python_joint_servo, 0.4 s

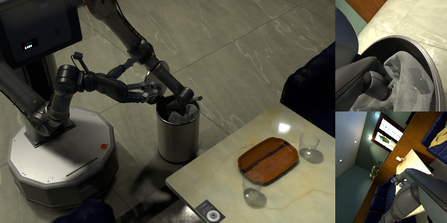R joints 46 -11 109 29 -71 83, 692 108 1114, 11 99 3, 98 -10 -15, 114, tips 18 -13 147, 25 124 148, 5 125 149, -15 125 145, -33 123 122. L joints 7 27 36 -158 72 -37, 296 594 269, 18 -14 -97, 94 -26 21, 0, tips 18 -46 147, 20 -64 149, 8 -52 82, -12 -49 72, -25 -48 66. Torso joints 596. Camera 1541 -481 1945, -56 45 -70, 64 77 -2
right.servo_j([0.805, -0.185, 1.911, 0.506, -1.244, 1.446])
right.gripper.move(0.114)
right.move_thumb(0.018, -0.013, 0.147)
right.move_index(0.025, 0.124, 0.148)
right.move_middle(0.005, 0.125, 0.149)
right.move_ring(-0.015, 0.125, 0.145)
right.move_little(-0.033, 0.123, 0.122)
left.servo_j([0.131, 0.465, 0.620, -2.759, 1.251, -0.642])
left.gripper.move(0.000)
left.move_thumb(0.018, -0.046, 0.147)
left.move_index(0.020, -0.064, 0.149)
left.move_middle(0.008, -0.052, 0.082)
left.move_ring(-0.012, -0.049, 0.072)
left.move_little(-0.025, -0.048, 0.066)
torso.move(0.596)

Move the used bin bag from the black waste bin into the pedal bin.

right.servo_j([0.805, -0.185, 1.911, 0.507, -1.243, 1.445])
left.servo_j([0.146, 0.445, 0.541, -2.773, 1.162, -0.618])
left.move_thumb(0.019, -0.049, 0.146)
left.move_index(0.020, -0.061, 0.148)
left.move_middle(0.008, -0.052, 0.081)
left.move_ring(-0.012, -0.049, 0.073)
